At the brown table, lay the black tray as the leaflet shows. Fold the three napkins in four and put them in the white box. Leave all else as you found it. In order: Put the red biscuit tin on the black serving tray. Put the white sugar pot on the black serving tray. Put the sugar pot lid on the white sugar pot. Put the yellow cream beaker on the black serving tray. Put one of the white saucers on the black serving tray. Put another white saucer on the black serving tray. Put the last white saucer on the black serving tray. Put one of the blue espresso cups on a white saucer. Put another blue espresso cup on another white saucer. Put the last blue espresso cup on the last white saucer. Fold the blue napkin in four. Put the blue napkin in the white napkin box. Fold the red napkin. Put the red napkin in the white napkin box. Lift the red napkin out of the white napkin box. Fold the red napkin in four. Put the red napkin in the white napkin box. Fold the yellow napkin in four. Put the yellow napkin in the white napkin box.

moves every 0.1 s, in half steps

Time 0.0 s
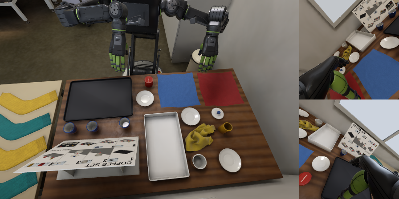C563 R466638374500600500488500401096t515488623i521606624m504606625r487607622l472604602e397605419 L570641380500600499511501599096t515512623i521394624m504394625r487393622l472396602e609638454

R499498503 L499498503
hold
Ri501500500r500489501l500498501
Ri502500500m501500500r500458494l502476507
Ri502500500m502500500r502437467l506446496
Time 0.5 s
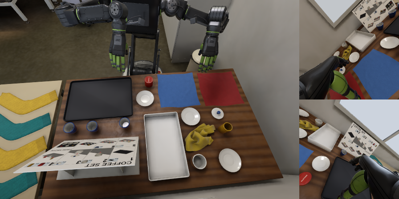C563 R466638374499600500488500401096t515488623i523605624m505606625r487575619l473588608e397605419 L570641380500600499511501599096t515512623i521394624m504394625r487393622l472396602e609638454

Rm502500500r503451448l507440468
Rl505463455
Rl501490466
Rl500500486
Rr500500498l500502495 L496496501
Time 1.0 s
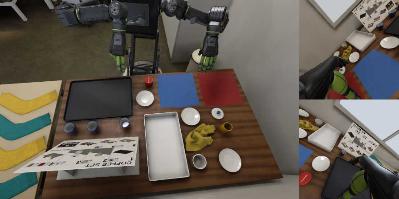C563 R466638374499600500488500401096t515488623i523606624m506606625r490540570l478538562e397605419 L570641380500600499511501599096t515512623i521394624m504394625r487393622l472396602e609638454

R501500502500498500500r500501496l500501497
R503504503500496500500t500501500m500499500
R513512506500492500500r500500498 L499498503
R522520506500486500500t500502501i500499501r500500499
R531528507499482498500m500499500
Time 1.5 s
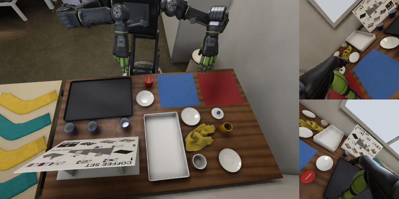C563 R471641374499600501497501400096t515489623i523605624m506606625r490540566l478539560e398607419 L570641380500600499511501599096t515512623i521394624m504394625r487393622l472396602e609638454

R538536509499478498500t500502501i500497501m500497500
R547544511500472500500m500498500
R554548511500470500500t500502501
R556550510499468498500t500505501m500498500l501500499
R555550513499468498500t500513503i500497501m500494501r500500498l501500498
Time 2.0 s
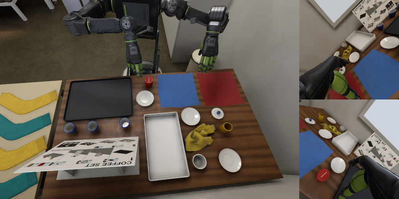C563 R485655377500600501524501403093t515494625i523601626m506602625r490540566l479539559e403614415 L570641380500600499511501599096t515512623i521394624m504394625r487393622l472396602e609638454

R552550512497470499500t500504501i501500500m500498500r500500499l501500500
R552550512499470498500t500513502i500495501m500493500r500500498l500500498
R545548510500474500500t500495499i500503499m500500499r500500501l500500501
R536546509500478500500t500506501i500498500m500494500r500500499l500500499
R526544507499484498500t500491498i501504498m500503500r500500501l500500501
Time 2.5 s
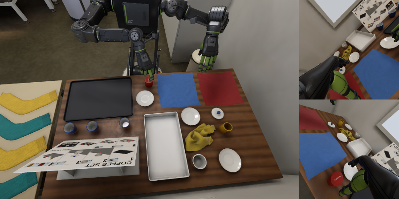C563 R498669379499600500548501412078t515502627i523595627m506596625r490540565l479539558e410623413 L570641380500600499511501599096t515512623i521394624m504394625r487393622l472396602e609638454

R517540504499490498500t500499500i500504499m500499500
R510534503499494498500t500508501i500502500m500495500r500500498l500500498
R503524503t501520502i500496501m500489500r500500497
R499516503t501519501i500493501m500491500r500500497l501500497
R498510501500500500500t500486497i500504498m500508500r500500502l500500502
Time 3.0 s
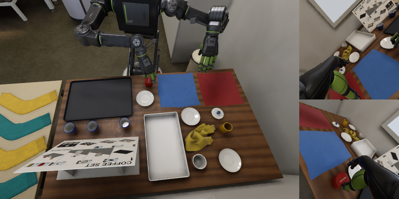C563 R500676380500600500551500414060t516515628i523592628m506588625r490540563l479539556e411628413 L570641380500600499511501599096t515512623i521394624m504394625r487393622l472396602e609638454

Rr500500502l500500502
R499500503
Rr500500502l500500501
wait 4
R497496503
hold
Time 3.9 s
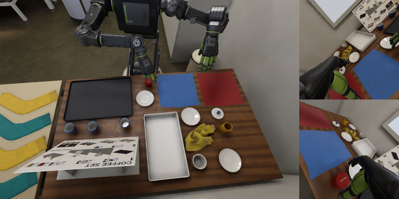C563 R500677380500600500551500414089t515495624i523599625m506599625r490540566l478539559e411628413 L570641380500600499511501599096t515512623i521394624m504394625r487393622l472396602e609638454

R497496503
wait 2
R498500501i500499500
R498506501t500501500
R499514503t500506501i500497501m500497500r500500499
R499518503t500503500i500497500r499500500
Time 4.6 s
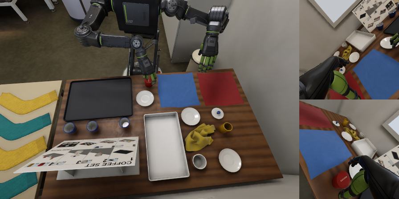C563 R500678380500600500551500414088t515495625i523598625m506599625r490540566l478539559e411629413 L570641380500600499511501599096t515512623i521394624m504394625r487393622l472396602e609638454

R499522503t500511501i500494501m500494500r500500499
R496526501t500501500i500498500m500498500r500500501
R496530501t500505500i500498500m500496500r500500499
R498530501t500514500i500494500m500492499r500500497l501500498
R499524503t500501500i500501500m500498500r500501500l501500500
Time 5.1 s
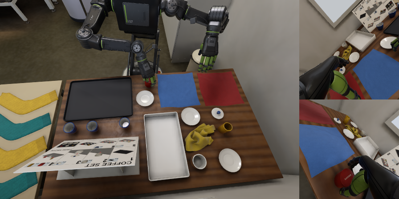C563 R500687380500600500551500414069t515507625i523592626m506590625r490540565l479539559e411634413 L570641380500600499511501599096t515512623i521394624m504394625r487393622l472396602e609638454

R499520503t500505500i500497500m500497500r500501498l500500498
R499514503t500491499i500502499m500504500r500500502l500500502
R499508503
R498502501
hold
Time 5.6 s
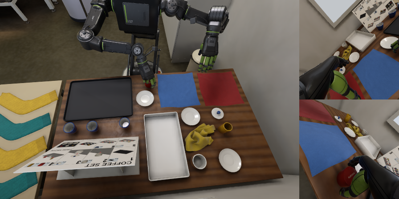C563 R500691380500600500551500414075t515502625i523592625m506592625r490540566l479539560e411636413 L570641380500600499511501599096t515512623i521394624m504394625r487393622l472396602e609638454

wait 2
Rt500504500i500494500m500495500
hold
Rt500505500i500494500m500495500
Rt500504500i500495500m500495500
Rt500504500i500495500m500495500
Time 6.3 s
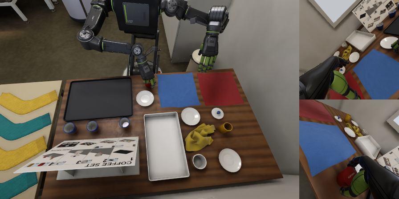C563 R500690380500600500551500414064t515507625i523585625m506586625r490540566l479539560e411636413 L570641380500600499511501599096t515512623i521394624m504394625r487393622l472396602e609638454

Rt500504500i501495500m500495500
Rt500504500i501495500m500495500
Rt500504500i500495500m500495500
Rt500504500i500495500m500495500
Rt499500500i499500500m501500500
Rt500508500i500497500m500498500r500500499l500500499
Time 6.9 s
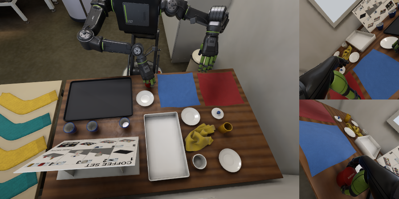C563 R500690380500600500551500414054t515510625i524578625m506580625r490540566l479539560e411636413 L570641380500600499511501599096t515512623i521394624m504394625r487393622l472396602e609638454

Rt501516498i499494499m500494498r500500497l500500497
Rt501522497i499490499m500491498l501500497
Rt501520497m500490498r500500497
Rt501521497i499488499m500488498r500500497l501501497
Ri499488498r500500497
Rr500500497l500500498
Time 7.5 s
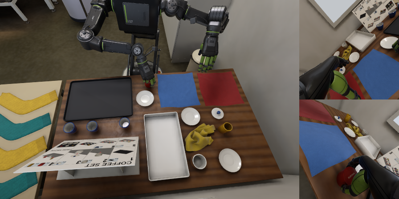C563 R500690380500600500551500414050t515513625i524577626m506579625r490540561l479540555e411636413 L570641380500600499511501599096t515512623i521394624m504394625r487393622l472396602e609638454

Ri499489498r500500497l500500498
hold
R499496503r500501498l500501498
R499492503
R499484503
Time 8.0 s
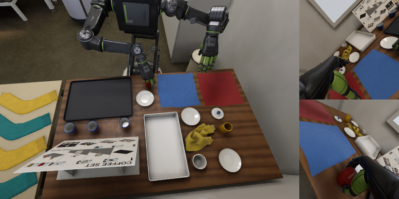C563 R500690380500600500551500414050t515513625i524577625m506578625r491541558l479541552e411635413 L570641380500600499511501599096t515512623i521394624m504394625r487393622l472396602e609638454

R499476503r499501499l500501499
R497466503
R497458503
R496452501r500501499
R496446501
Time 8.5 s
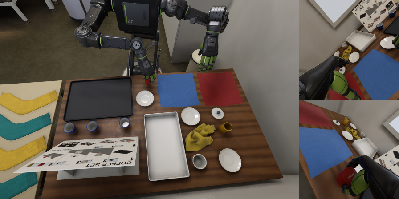C563 R499679380500600500551500414050t515513625i524577625m506578625r490542556l478542551e410630413 L570641380500600499511501599096t515512623i521394624m504394625r487393622l472396602e609638454

R489448500
R480452497500502500500e488482503
R465458494
R454468492500504500500
R437476488500506500500
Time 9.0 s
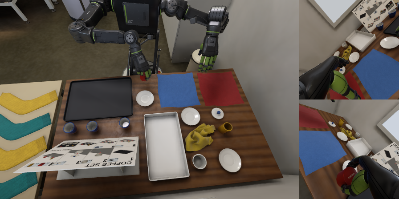C563 R491669378500600500549500413050t515513625i524577625m506578625r490542556l478542551e404625414 L570641380500600499511501599096t515512623i521394624m504394625r487393622l472396602e609638454

R423484485500508500500
R415490482500508500500
R411492481500508500500
R406494481500508500500
R407494483500508500500
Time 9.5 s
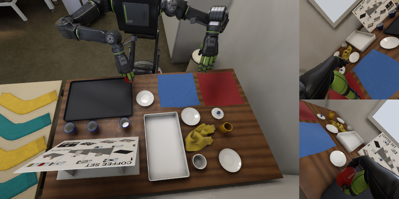C563 R467667372500600500542500409050t515513625i524577625m506578625r490542556l478542551e386624421 L570641380500600499511501599096t515512623i521394624m504394625r487393622l472396602e609638454

R406494481500510500500
R406494481500510500500
R406496481500508500500
R406494481500508500500
R406494481500510500500
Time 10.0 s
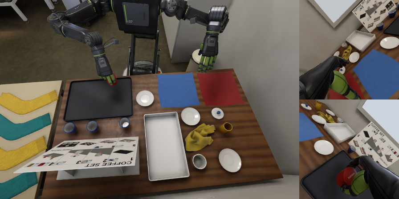C563 R441666367500600500534500406050t515513625i524577625m506578625r490542556l478542551e371625432 L570641380500600499511501599096t515512623i521394624m504394625r487393622l472396602e609638454

R406494481500510500500t502522496r500501499
R406494481498510501500
R405496482498510501500
R405496482500508500500
R406494481500508500500
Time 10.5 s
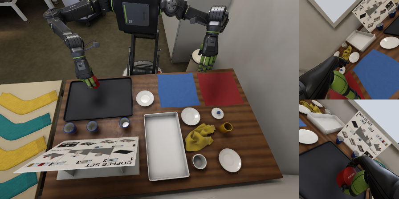C563 R415665361500600500525500403050t516513624i524577625m506578625r490543556l478542551e362626443 L570641380500600499511501599096t515512623i521394624m504394625r487393622l472396602e609638454

R406494481500510500500
R406494481500510500500
R411494481498508501500
R421494484498508501500
R433494488500506500500
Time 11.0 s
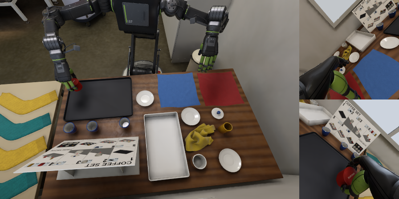C563 R391665356500600500517500401050t516513624i524577625m506578625r490543556l478542551e358627448 L569641380500600499511501599096t515512623i521394624m504394625r487393622l472396602e609638454

R444496490500506500500
R460496492
R474496495
R487498499499502503500
R494498502
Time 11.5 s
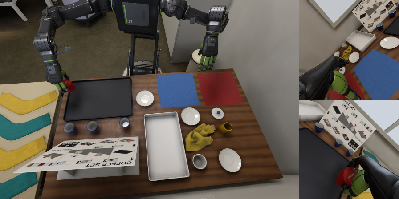C563 R383665354499600500515500401050t516513624i524577625m506578625r490543556l478542551e357627449 L569641380500600499511501599096t515512623i521394624m504394625r487393622l472396602e609638454

R499496503500500500500
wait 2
R501498502
hold
R503498501
hold
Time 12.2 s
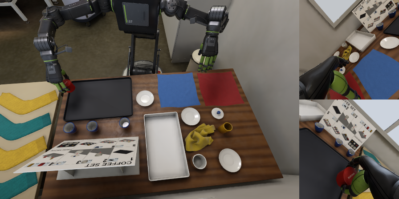C563 R383664354500600500515500401050t516513624i524577625m506578625r490543556l478542551e357627449 L569641380500600499511501599096t515512623i521394624m504394625r487393622l472396602e609638454

hold
hold
B503501497
B512505489
R500500500 B524511477
B536515466
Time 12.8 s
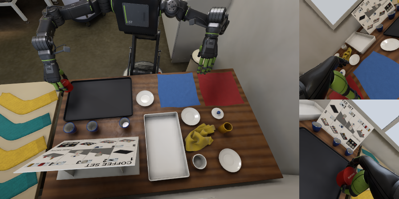C563 R380664353500600499511499401050t516513624i524577625m506578625r490543556l478542551e358627448 L566640373500600498515502599096t515512623i521394624m504394625r487393622l472396602e609638444

B546519457
B553521452
B554521450
B553521450
B548519454
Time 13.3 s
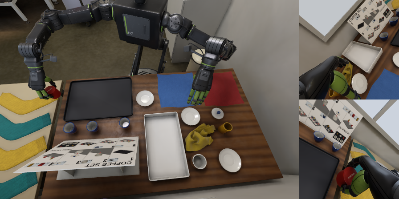C563 R365665343500600500495500400050t516513624i524577625m506578625r490543556l478542551e358627442 L552642332499600500530501595096t515512623i521394624m504394625r487393622l472396602e604638392

B541516461
B530513471
B518508483
hold
hold
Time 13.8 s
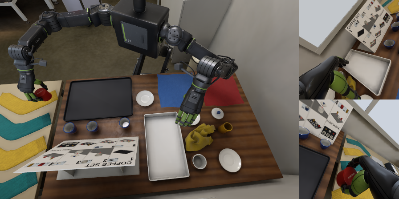C563 R353665339500600500484500401050t516513624i524577625m506578625r490543556l478542551e357627439 L538641307500600500541500591096t515512623i521394624m504394625r487393622l472396602e598637367

hold
hold
hold
hold
hold
